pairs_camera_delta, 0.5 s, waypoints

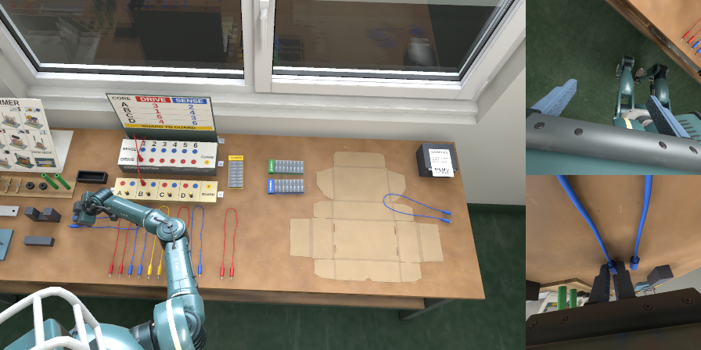R -667 150 1505, -68 34 65, 2 89 -45, 13. L -721 382 1008, -1 45 89, 94 -30 16, 110. Base. Camera 2196, 1 -45 -89

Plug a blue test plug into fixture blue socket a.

R: position x=+16 y=-13 z=-21 rotation rx=+10.3 ry=+4.9 rz=-13.5 grip=-13 | L: position x=+0 y=+0 z=+0 | base forward=+0 left=+0 turn_left=+0.0
